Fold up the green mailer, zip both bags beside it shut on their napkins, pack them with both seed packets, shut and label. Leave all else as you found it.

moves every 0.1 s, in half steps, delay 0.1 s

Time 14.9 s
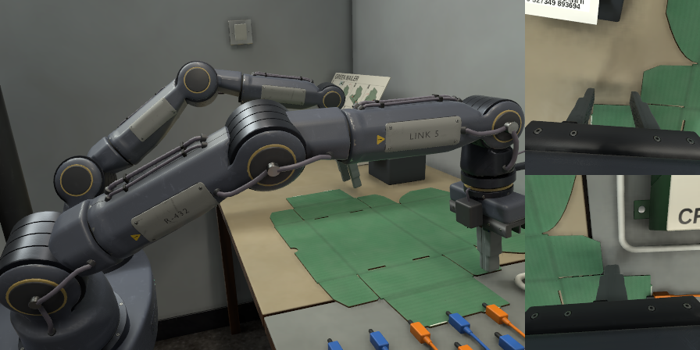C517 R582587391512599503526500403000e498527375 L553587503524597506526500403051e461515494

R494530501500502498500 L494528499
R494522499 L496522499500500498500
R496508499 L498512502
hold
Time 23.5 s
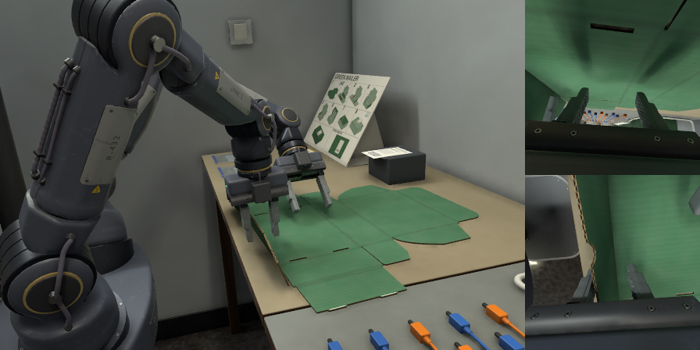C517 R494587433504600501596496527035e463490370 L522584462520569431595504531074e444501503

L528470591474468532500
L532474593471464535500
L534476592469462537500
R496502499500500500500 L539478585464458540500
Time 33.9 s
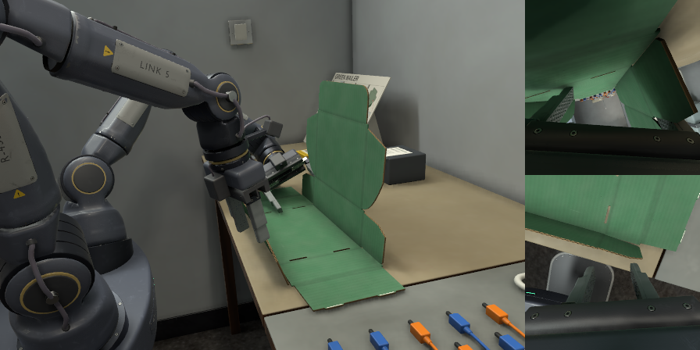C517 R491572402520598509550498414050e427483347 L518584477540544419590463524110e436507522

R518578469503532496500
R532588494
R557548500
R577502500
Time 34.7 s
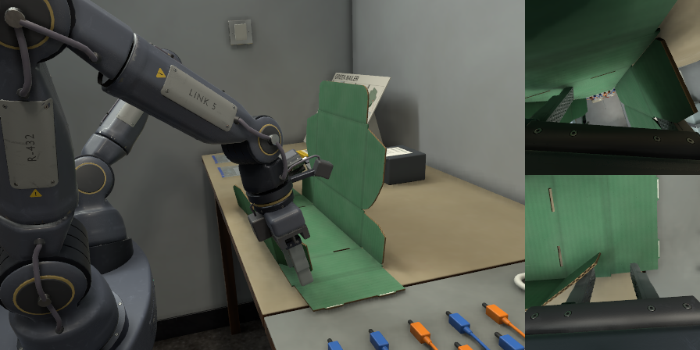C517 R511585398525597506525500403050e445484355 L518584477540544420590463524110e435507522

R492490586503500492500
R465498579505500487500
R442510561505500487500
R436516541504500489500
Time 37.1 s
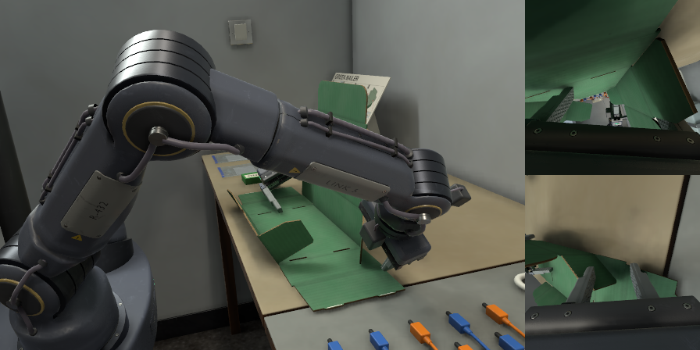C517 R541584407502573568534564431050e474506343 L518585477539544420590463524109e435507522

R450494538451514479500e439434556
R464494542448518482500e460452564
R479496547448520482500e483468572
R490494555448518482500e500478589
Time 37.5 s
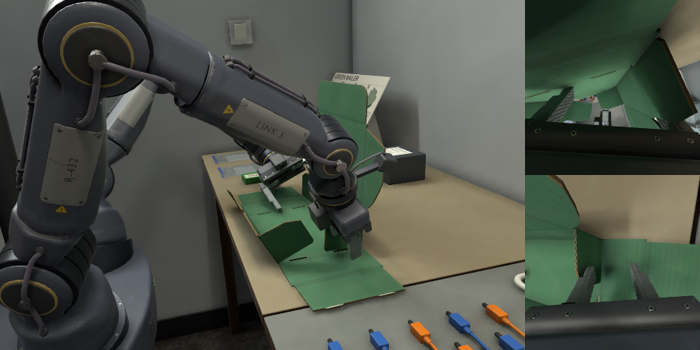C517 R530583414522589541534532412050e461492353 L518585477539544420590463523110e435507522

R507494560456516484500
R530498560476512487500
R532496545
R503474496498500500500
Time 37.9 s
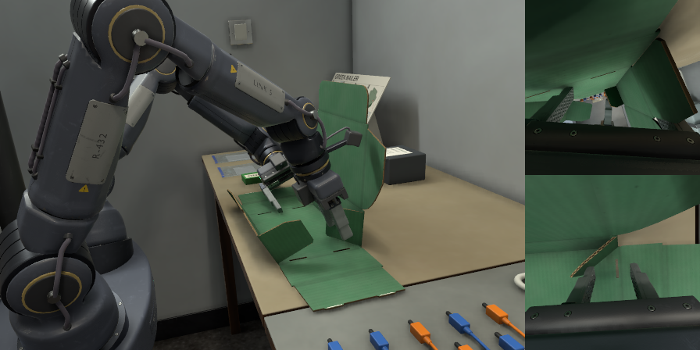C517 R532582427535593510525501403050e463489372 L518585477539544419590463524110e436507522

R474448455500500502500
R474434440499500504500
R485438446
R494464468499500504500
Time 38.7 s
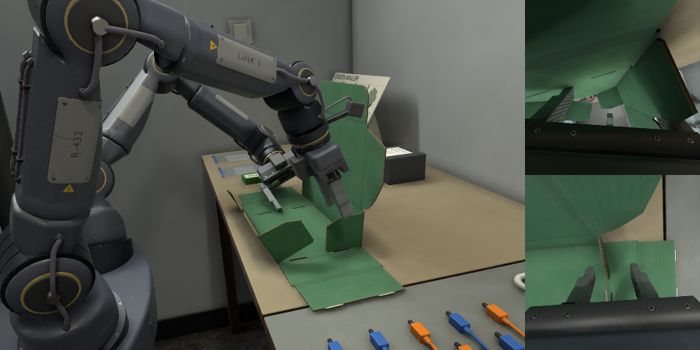C517 R529569417533594509525500403050e455486364 L518585477539544419590463524110e436507522

hold
R465492504506500481500 L498514500505500495497
R435490508509500463500 L498516500
R437514509508500465500 L496516499505498495500
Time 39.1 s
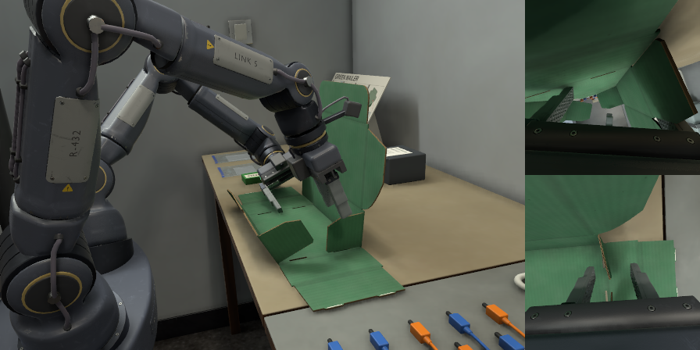C517 R527568418538592510525500403050e451485362 L518585477539544419590463523110e436507522

R460548507506500479500
R479576504504500491500
R494582501
R508560501
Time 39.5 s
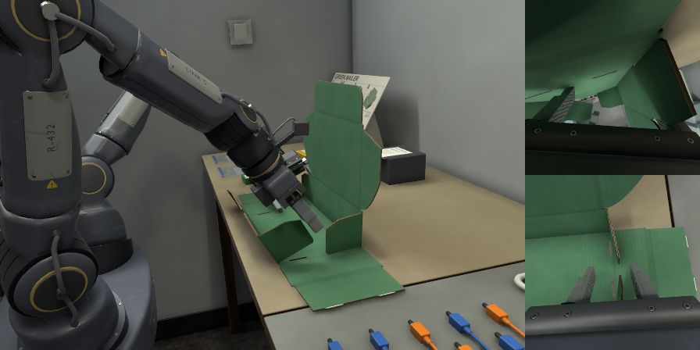C517 R517577419554583514525500403050e445483362 L518585477539544419590463523106e436507522

R518530503
R524516504
R526512505
R525514507
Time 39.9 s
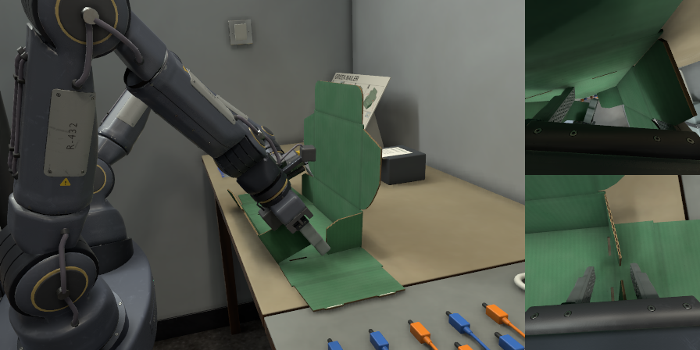C517 R521586420554583514525500403050e452484368 L518585477539544419590463523106e436507522

R526516505
R524520504
R520520504
R510514500
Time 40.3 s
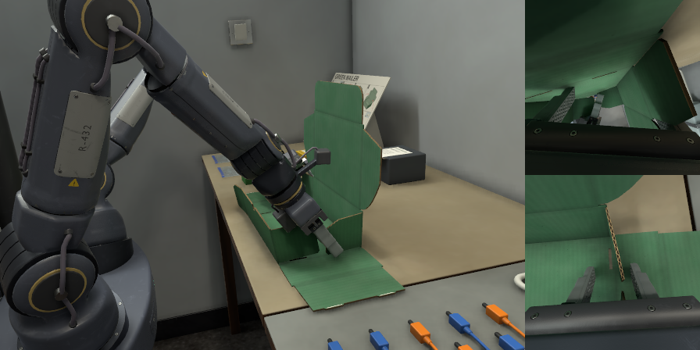C517 R526589422553583514525500403050e457486371 L518585477539544419590463523106e436507522

R502508498
hold
hold
R499504496501502494460
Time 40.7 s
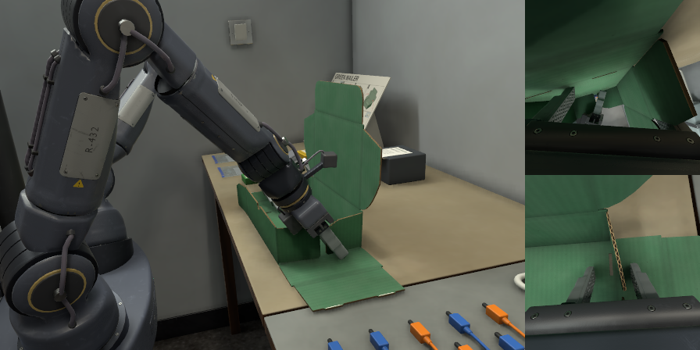C517 R528590422553584514526500403050e459487372 L518585477539544419590463523106e436507522

R499504496501502494460
R496504497501502496460
R496502497 L500514502
R496502499501500496460
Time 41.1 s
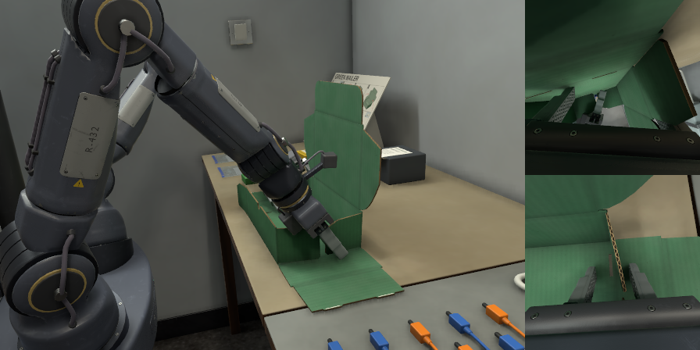C517 R528590422553584514525500403040e459487372 L518585477539544419590463523106e436507522

R498502498
hold
hold
hold
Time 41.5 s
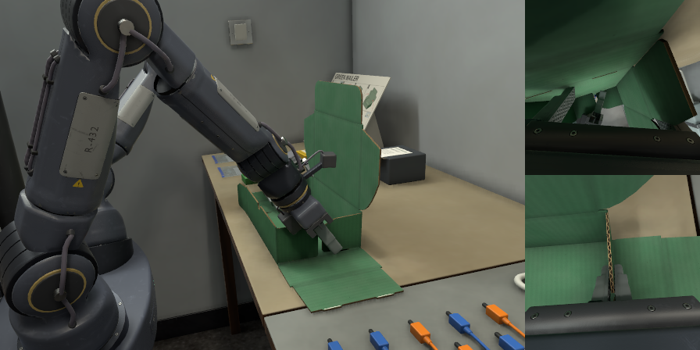C517 R528590422553584513525500403003e459487372 L518585477539544419590463523106e436507522

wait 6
R500506500
R500508500 L501510506
R500510500 L498496532
L496478564
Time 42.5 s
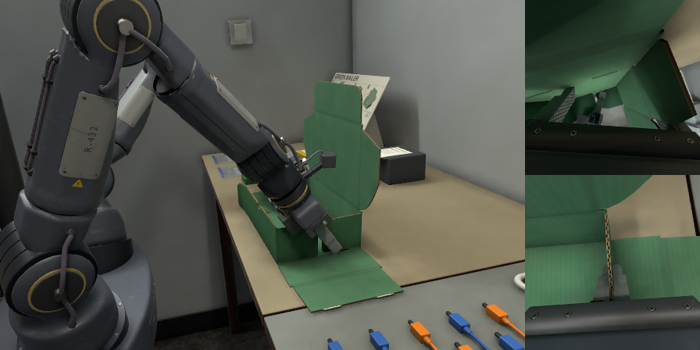C517 R528590422553584513524500403003e459487372 L517585477539544419590463523106e436507522

L490474588
L482476584
L479480590
L481482580
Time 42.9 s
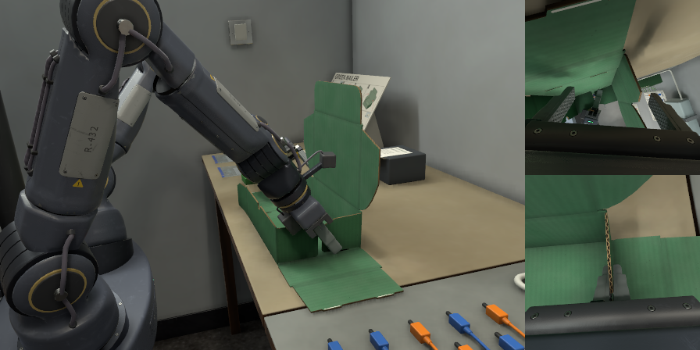C517 R528590422553584513525500403003e458487372 L515580495541545420589461523107e431506524

L487488548
L495496515
hold
hold
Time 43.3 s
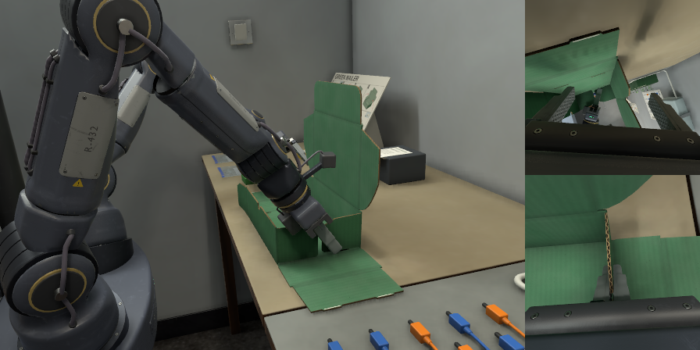C517 R528590422553584513525500403003e458487372 L513578504541545420589461523107e429507527

hold
hold
hold
L500500498
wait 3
L509504506516522481460
L522510512533546463460
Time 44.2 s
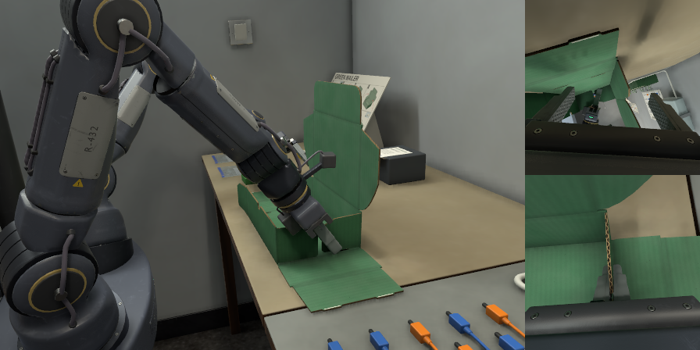C517 R528590422553584513525500403003e458487372 L513578504540546420589459521107e429507527

L526512515538552458460
L526512515537552456500
L525514517537554456460
L527514517538552458467
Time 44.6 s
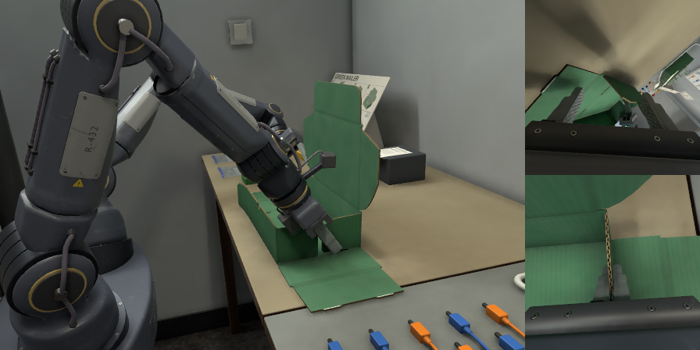C517 R528590422553584513525500403003e458487372 L519581508525557422569433472076e437514527

L528512513539552456500
L530512505536550458500
L529512475529540465500
L520510449520524471500
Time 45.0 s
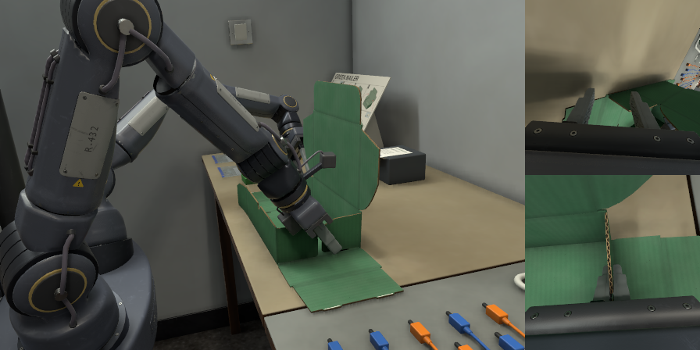C517 R528590422553584513525500403003e458487372 L525584510517571432528430434050e444519525

L484502456514512470500
L449498480512504468500
L435496480512498466500
L440494462516496470500
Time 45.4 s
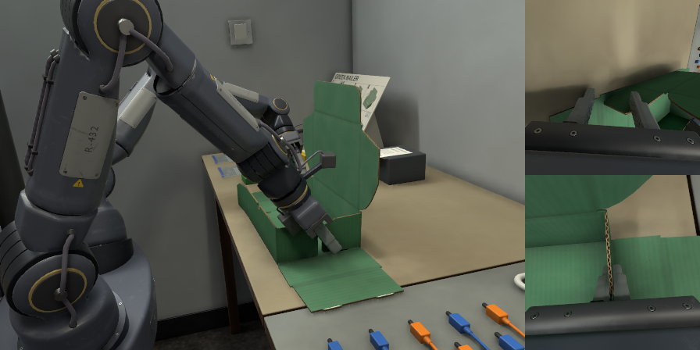C517 R528590422553584514525500403003e458487372 L520585503529573438506434425050e437510524

L451496448533492486500
L463496444549486501500
L480494441555482508500e481440413
L496494446553482510500e503458419
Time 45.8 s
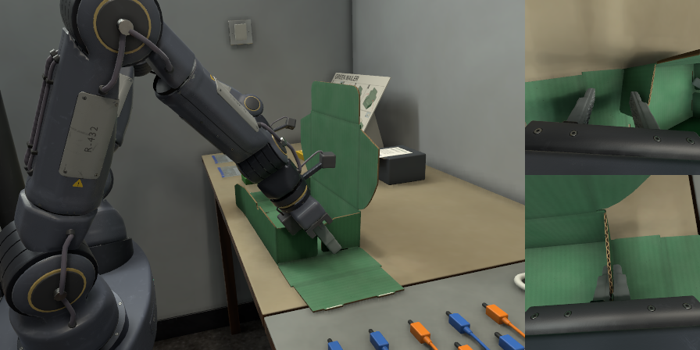C517 R528590422553584514526500403003e459487372 L511584492539585463507457410050e422495515

L512494447553482508500e525472417
L524494447552480507500e546484407
L543496453540484503500
L562498463520492500500
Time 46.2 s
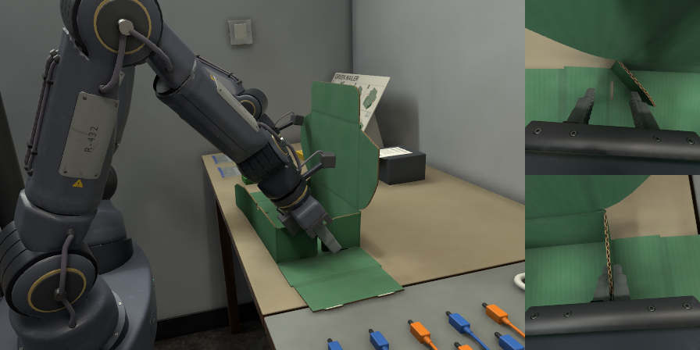C517 R528590422553584514526500403003e459487372 L515583480536593503522495403050e427488496

L533486488506496499500
L477462512502498502500
L447442533499500504500
L449432544497500504500
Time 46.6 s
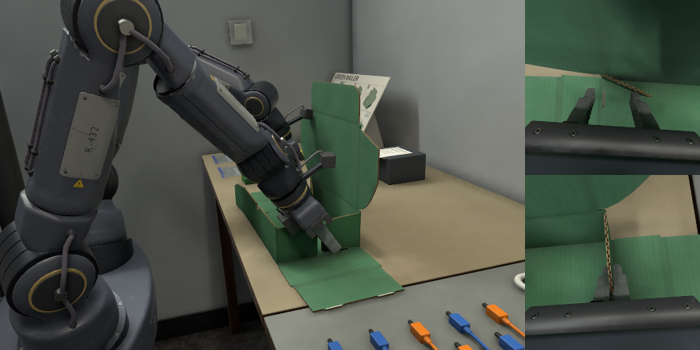C517 R528590422553584514525500403003e459487372 L517578479535593509524500403050e430488490

L436446541496500511500
L407476528493500525500
L387492518492500533500
L381496517492500535500
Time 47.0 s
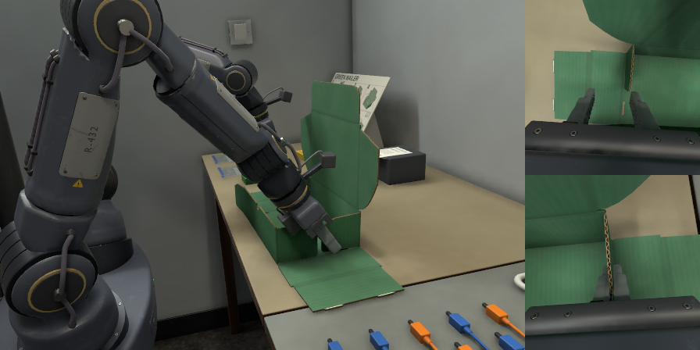C517 R528590422553584514525500403003e459487372 L500569487524597505524499403050e416484496

L383502515492500535500
L387510516493500535500
L417538511495500528500
L456578506497500516500
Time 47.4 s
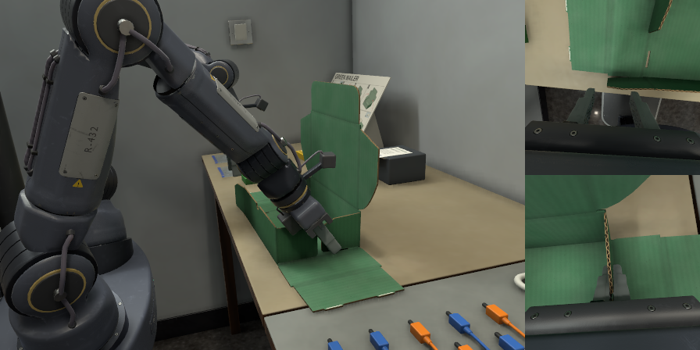C517 R528590422553584514525500403003e459487372 L476571490500600500524500403050e405483499

L506574511
L544536526
L567504524
L576498508
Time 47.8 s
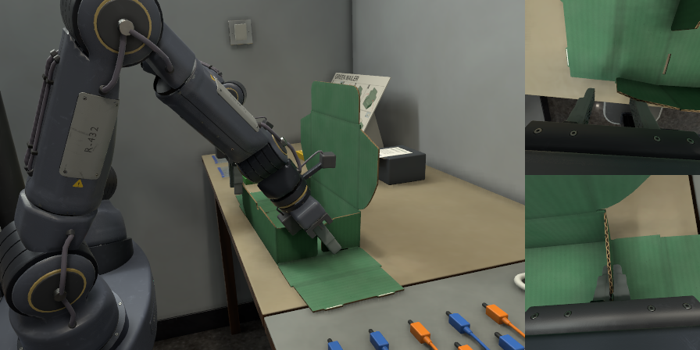C517 R528590422553584514525500403003e459487372 L480582494495600499524500403050e413485500

L577498482
L567498457
L550498440
L530500426
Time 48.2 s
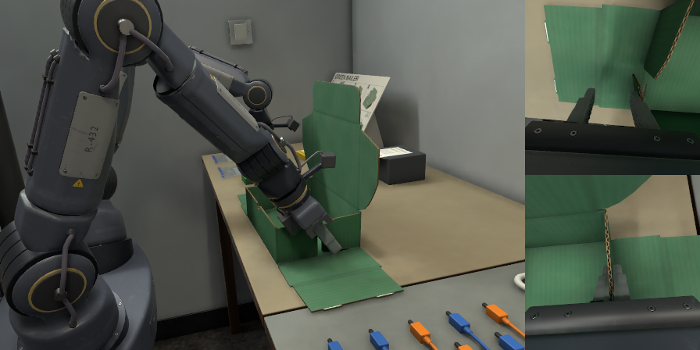C517 R528590422553584514525500403003e459487372 L495582489495600499524500403050e427488498

L505500420
R500508498 L482500421
L484496456
L506492509
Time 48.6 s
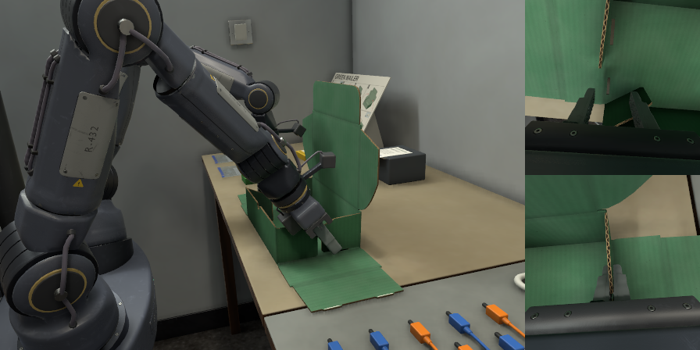C517 R528590422553584514525500403003e459487372 L495582473495600499524500403050e431489492

L516490546
R500508498501500496500 L512490557
L505492542
L501496518
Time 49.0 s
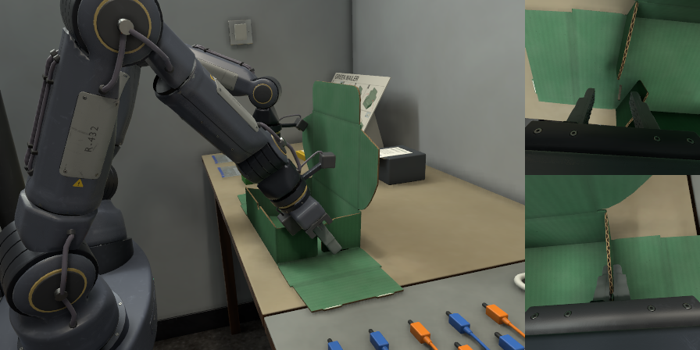C517 R528590422553584514525500403003e458487372 L498580482495600499524500403050e431489494

hold
hold
L492506541500500498460
L487512581501500496460
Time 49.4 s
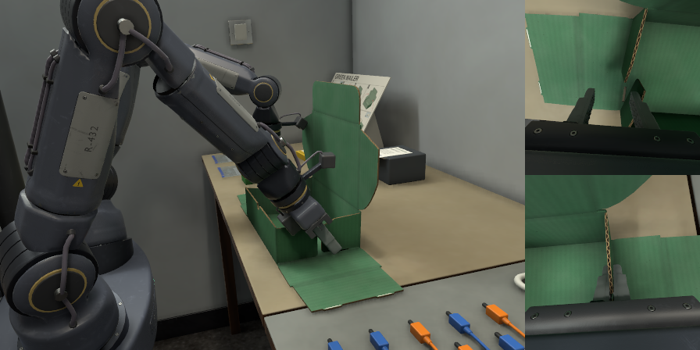C517 R528590422553584514525500403003e458487372 L498580484495600499524500403050e430489495

L484514599501498496460
L484514597
L485516595501500496500
L485516593503500496464
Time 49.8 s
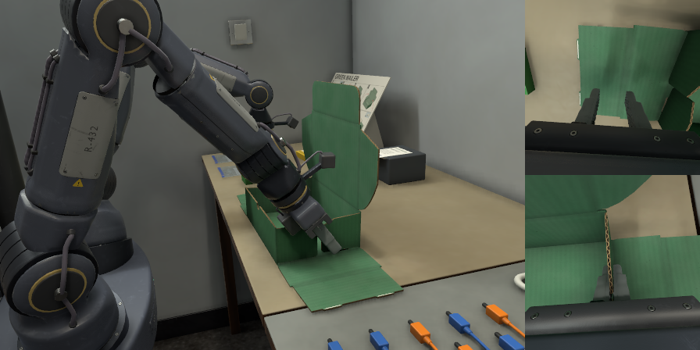C517 R528590422553584514525500403003e458487372 L495584505498600499525499403029e427490501

L488530575503498496500
L492546553
L495540528500500498500
L499524508
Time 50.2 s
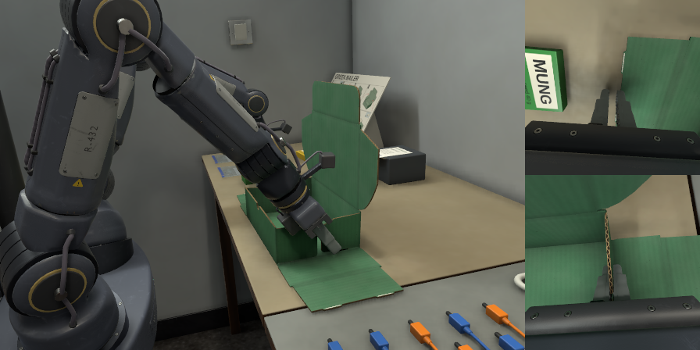C517 R528590422553584514525500403003e458487372 L493591520500600500525500403006e427492506

L501510496
L502506490
L503506482
L505504474
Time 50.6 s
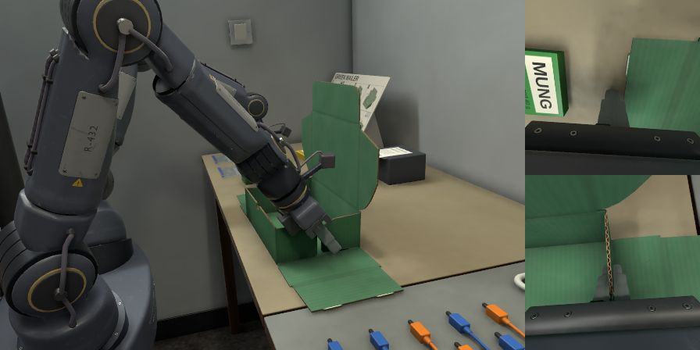C517 R528590422553584514525500403003e459487372 L493593520500600500525500403000e428492507

L505500474494500499500
L503490482490500498500
L503472482483500495500
L504454478475500491500
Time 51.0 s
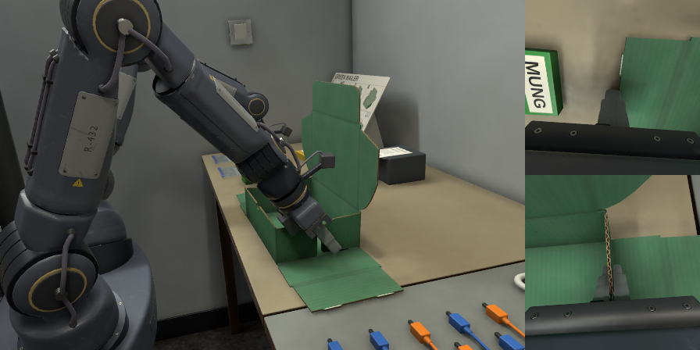C517 R528590422553584514525500403003e458487372 L493591518501600496525496403000e427492507

L505452472471500493500
L508454465469502492500
L509464461471502493500
L510470457469500492500
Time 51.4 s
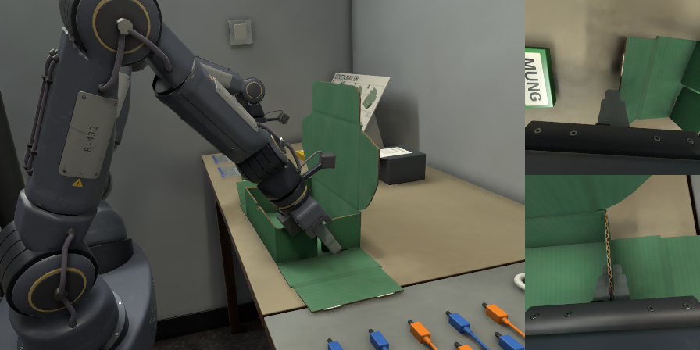C517 R528590422553584514525500403003e458487372 L494582514506597477524476406000e422492510

L508484459459500490500
L507502465452500487500
L508520467452500487500
L507528473459500488500
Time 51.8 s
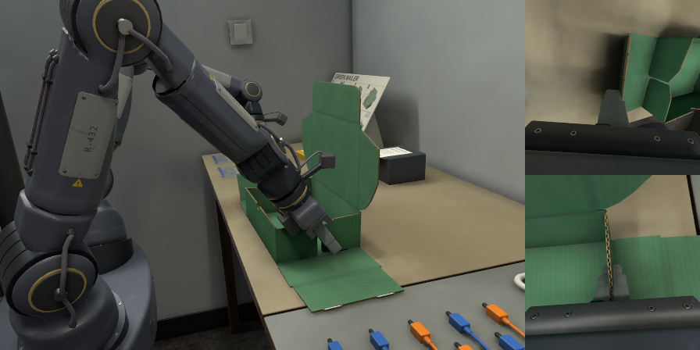C517 R528590422553583514525500403003e458487372 L496580508514585449521447418000e421494515

L504540478488500498500
L501546482515500505500
L502542476533502508500
L503526484537500509500
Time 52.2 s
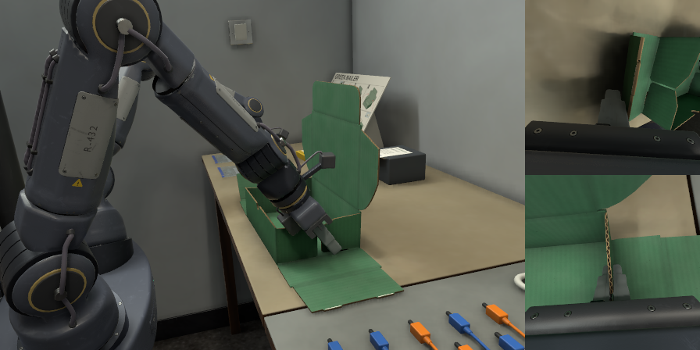C517 R528590422553583514525500403003e458487372 L497589504514583446521444420000e425498518

L503508486526500505500
L502496488508500501500
L503480486494500499500
L503464484487500495500
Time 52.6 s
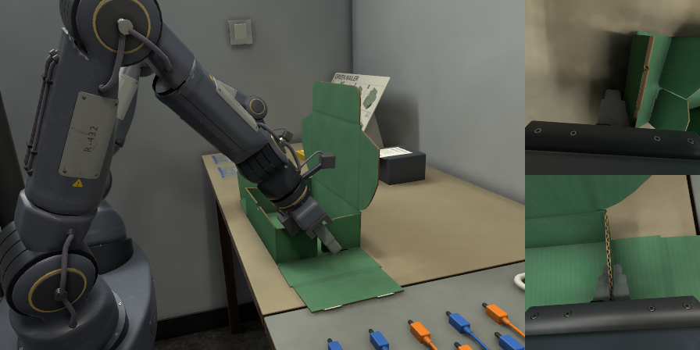C517 R528590422553584514525500403003e458487372 L498591501511590458522456413000e427495513

L506456477481500494500
L507454471479500494500
L507462473483500495500
L503476484484500497500
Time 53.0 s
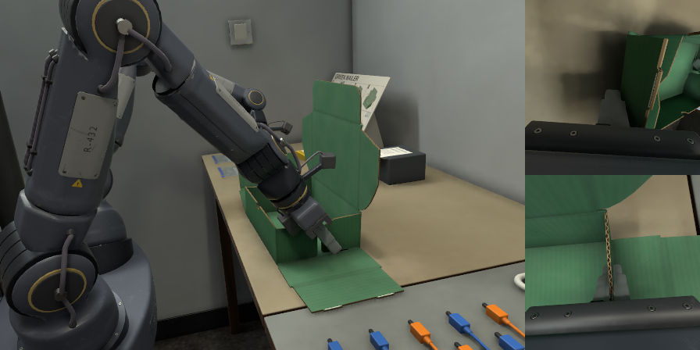C517 R528590422553583514525501403003e458487372 L499582496514583446521444420000e424495514

L494504523484500497500
L483534558483500495500
L485552546483500495500
L495554513487500495500
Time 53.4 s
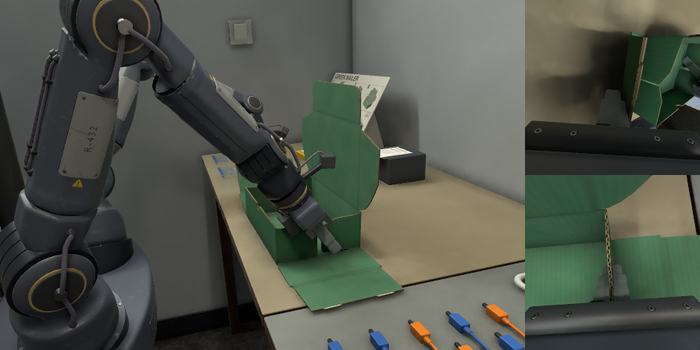C517 R528590422553583514525500403003e458487372 L497585503517575436519434427000e424498519

L500536498
L498512498498500500500
hold
hold
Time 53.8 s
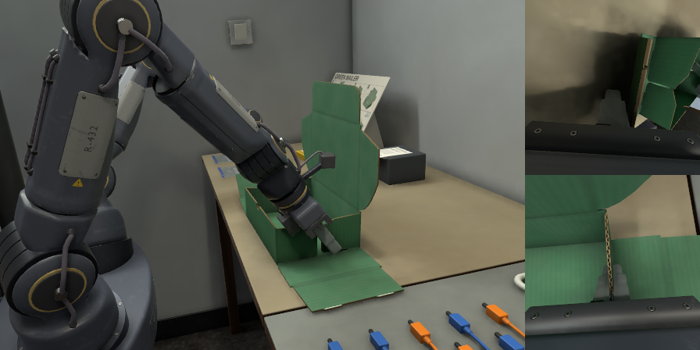C517 R528590422553584514525500403003e458487372 L497591503518572432517430431000e427503523

L502498476
L506494456
L508480455496500499500
L507466465492498499500
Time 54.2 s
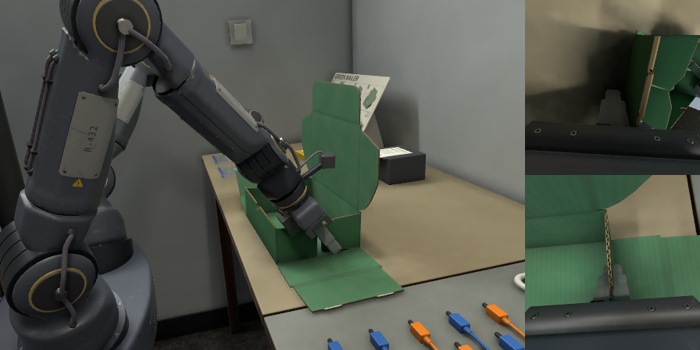C517 R528590422553584514525500403003e458487372 L498590498518571432518430431000e427502522

L507460461489500496500
L508460455489502496500
L511466449492500499500
L511472449494500499500
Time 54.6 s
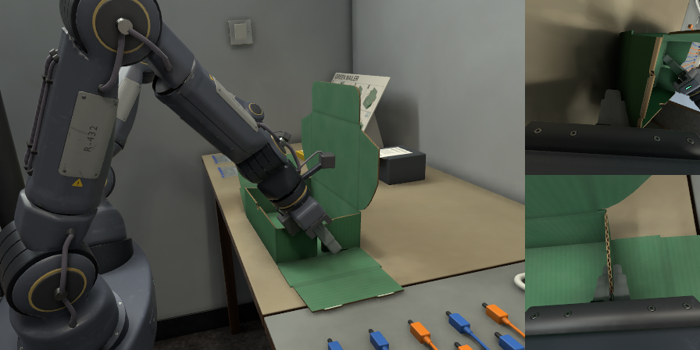C517 R528590422553583514525500403003e458487372 L500582491519566427517425436000e425500521

L506486467
L501494484
L499498496
hold
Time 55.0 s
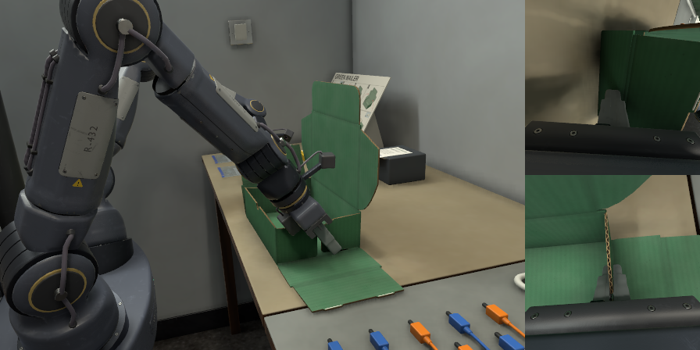C517 R528590422553584514525500403003e458487372 L501579486520564426516423438000e425499519

L498498498500500500540
L498498498500500500540
L498498498500500500540
L498500498500500500540
L500498498500500500540
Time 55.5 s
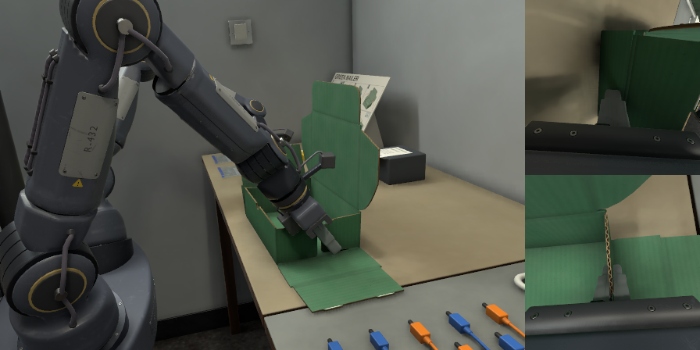C517 R528590422553583514525501403003e458487372 L501579485520564426516423438005e425498519

hold
hold
hold
L500494498498500498500
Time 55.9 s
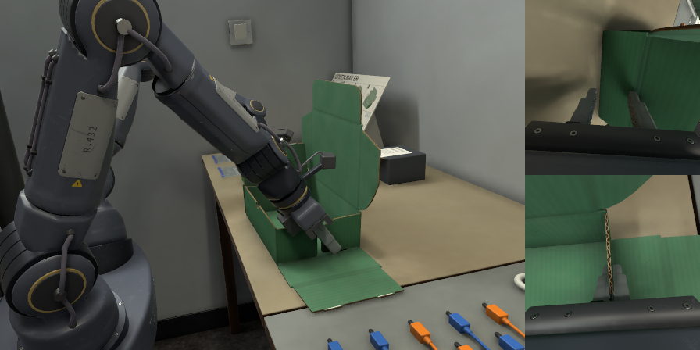C517 R528590422553583515525501403003e458487372 L501579485519565426517424438045e425498519

L505478495496500497500
L510460492492500499500
L510464479492500499500
L510482469
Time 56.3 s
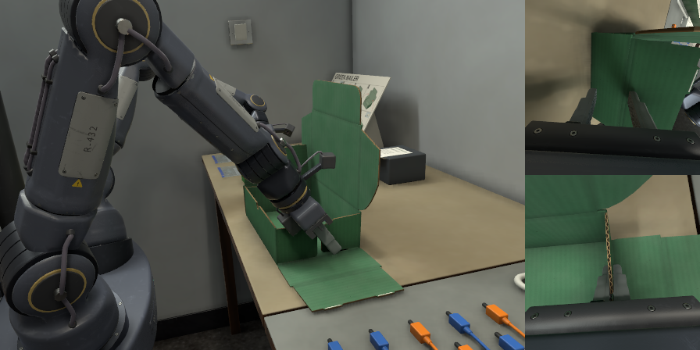C517 R528590422553583514525501403003e458487372 L503574484520562424516421440045e424498519

L509498461512500500500
L511510461530500501500
L510518467545498500500
L510526477557496498500
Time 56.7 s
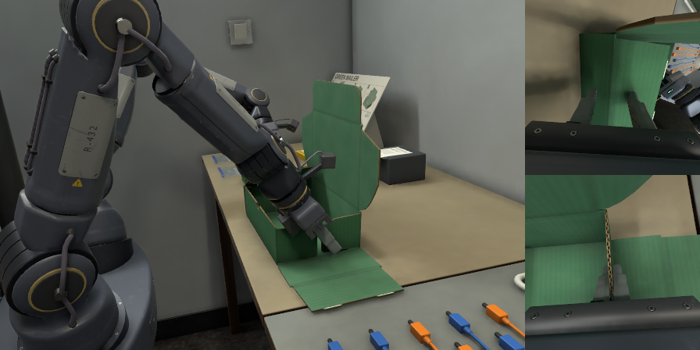C517 R528590422553583514525500403003e458487372 L505574478520572433516430430045e424495515

L512530488564494494500
L517530497563490487500
L522532500560488483500
L528532503561486479500
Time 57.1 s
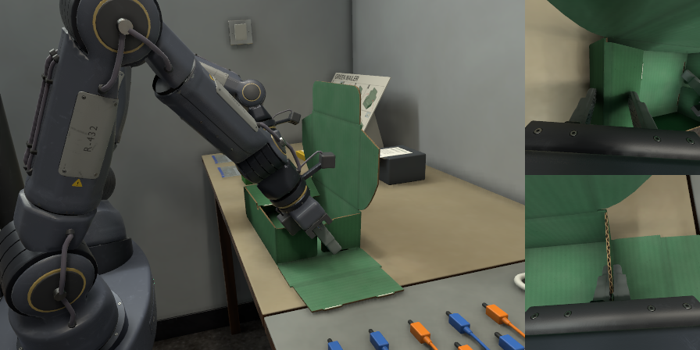C517 R528590422553584514525500403003e459487373 L508579476528592472518466408046e423489502

L528528505556484472500
L528522503549484468500
L516512501531490477500
L508504499
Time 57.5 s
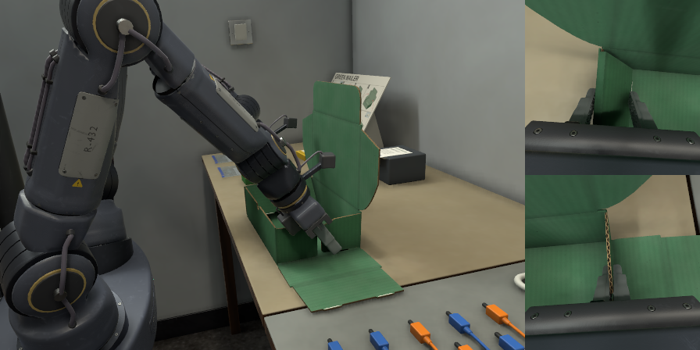C517 R528590422553584513524500403003e459487372 L513584476546588511525499403047e426485484

hold
hold
L499502508500500498490
L497502516500500498490
